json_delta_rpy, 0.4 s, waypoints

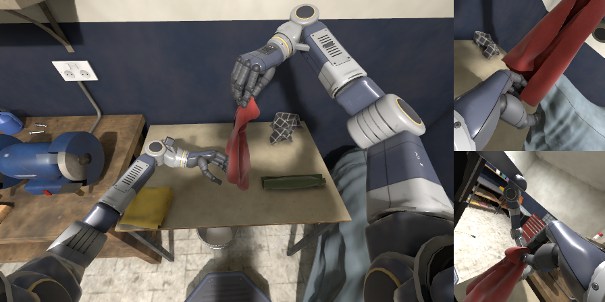R 485 -69 1243, -34 40 -85, -53 67 52, 0, tips 15 37 125, 20 51 126, 5 51 126, -12 47 122, -28 49 109. L 434 -15 995, -68 -66 -31, -70 72 0, 46, tips 15 -16 124, 21 -77 125, 4 -77 125, -13 -78 121, -28 -78 109. Base. Head -3 50. Camera 112 -4 1504, 64 -3 -77, -5 -100 0

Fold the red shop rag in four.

{"right": {"position": {"x": -0.3, "y": 0.3, "z": 0.0}, "thumb": {"thumb_x": 2.0, "thumb_y": 24.9, "thumb_z": -9.9}, "index": {"index_x": -0.9, "index_y": -14.6, "index_z": -6.0}, "middle": {"middle_x": 0.3, "middle_y": -6.9, "middle_z": -3.6}, "ring": {"ring_x": 0.0, "ring_y": 0.4, "ring_z": -0.5}, "little": {"little_x": 0.9, "little_y": 0.7, "little_z": 0.0}}, "left": {"position": {"x": 3.5, "y": -1.9, "z": 0.4}, "rotation": {"roll": 0.1, "pitch": -0.1, "yaw": 0.4}, "grip": 0.35, "thumb": {"thumb_x": 0.0, "thumb_y": -6.3, "thumb_z": -0.1}, "index": {"index_x": 0.0, "index_y": 8.0, "index_z": 0.0}, "middle": {"middle_x": 0.0, "middle_y": 6.4, "middle_z": 0.0}, "ring": {"ring_x": 0.0, "ring_y": 7.9, "ring_z": 0.0}, "little": {"little_x": 0.0, "little_y": 9.5, "little_z": 0.0}}, "base": {"forward": 0.1, "left": -0.2, "turn_left": 0.0}, "head": {"pan": -0.6, "tilt": -0.1}}
